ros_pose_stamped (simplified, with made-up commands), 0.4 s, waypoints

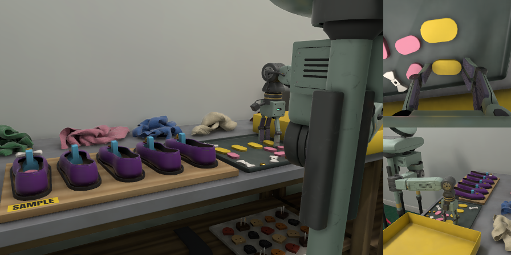R 692 -304 855, 0 0 -100, 99 -16 0, 68. Base. Camera -140 474 1131, 86 -46 -21, -47 -88 1
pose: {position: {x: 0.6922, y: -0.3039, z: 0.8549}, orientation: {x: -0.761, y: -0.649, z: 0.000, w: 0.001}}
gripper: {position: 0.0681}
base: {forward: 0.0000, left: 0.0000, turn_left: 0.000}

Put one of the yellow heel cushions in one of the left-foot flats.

pose: {position: {x: 0.6923, y: -0.3038, z: 0.8552}, orientation: {x: -0.761, y: -0.649, z: 0.000, w: 0.001}}
gripper: {position: 0.0602}
base: {forward: 0.0000, left: 0.0001, turn_left: 0.000}
